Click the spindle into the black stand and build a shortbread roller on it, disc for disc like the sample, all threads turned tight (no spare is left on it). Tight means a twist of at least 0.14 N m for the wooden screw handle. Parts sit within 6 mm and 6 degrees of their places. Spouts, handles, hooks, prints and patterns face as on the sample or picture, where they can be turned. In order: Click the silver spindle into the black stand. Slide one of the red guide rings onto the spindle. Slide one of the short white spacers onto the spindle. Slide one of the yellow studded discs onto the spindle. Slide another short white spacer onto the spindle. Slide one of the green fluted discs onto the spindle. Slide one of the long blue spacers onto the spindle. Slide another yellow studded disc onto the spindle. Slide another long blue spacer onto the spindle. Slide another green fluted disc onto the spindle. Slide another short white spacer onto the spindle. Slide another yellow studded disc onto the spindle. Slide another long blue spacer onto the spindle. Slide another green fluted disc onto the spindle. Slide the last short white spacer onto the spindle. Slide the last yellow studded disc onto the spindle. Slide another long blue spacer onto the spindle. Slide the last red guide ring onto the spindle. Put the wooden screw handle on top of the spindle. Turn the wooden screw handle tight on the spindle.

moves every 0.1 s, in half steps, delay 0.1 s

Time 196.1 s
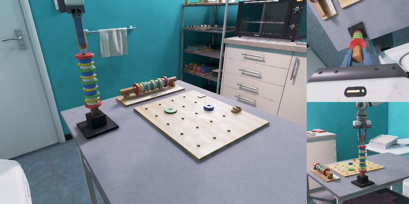C525 R443517406500600500523500403027e424439317

R500500500501616501500
R500500500501616501500
R500500500501618501500
R500500500501618501500
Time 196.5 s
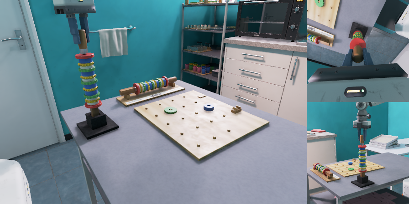C525 R443517406500600500444500417027e424439317

R500500500501616501500
R500500500501616501500
R500500500501616501500
R500500500501616501500
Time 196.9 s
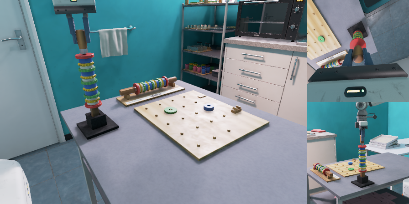C525 R443517406500600500401500486027e424439317

R500500500501616501500
R500500500501618501500
R500500500501618501500
R500500500501616501500
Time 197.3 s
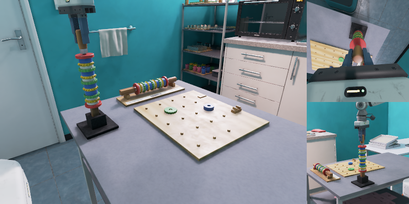C525 R443517406500600499423500564027e425439317

R500500500501616501500
R500500500501616501500
R500500500501616501500
R500500500501616501500
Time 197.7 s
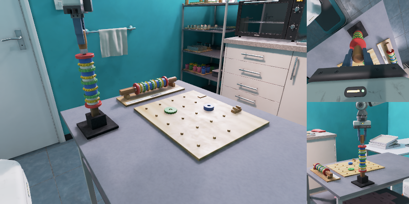C525 R443518406500600499495501600027e425439317

R499500501500616500500
R499500501500616500500
R500500500503616500500
R500500500503618500500
